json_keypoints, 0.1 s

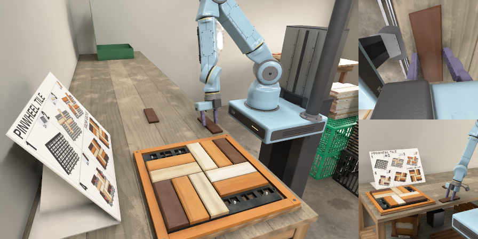R 360 86 879, -1 31 -95, 100 4 0, 45. Base. Camera 777 847 1304, -29 -85 -44, -95 32 0
{"arm": {"points": [361.3, 48.5, 992.9, 327.7, 84.4, 878.6, 393.0, 87.1, 879.0]}, "base": [0.0, 0.0, 0.000]}

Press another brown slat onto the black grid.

{"arm": {"points": [361.4, 48.4, 994.0, 332.5, 84.5, 879.7, 388.3, 86.8, 880.0]}}
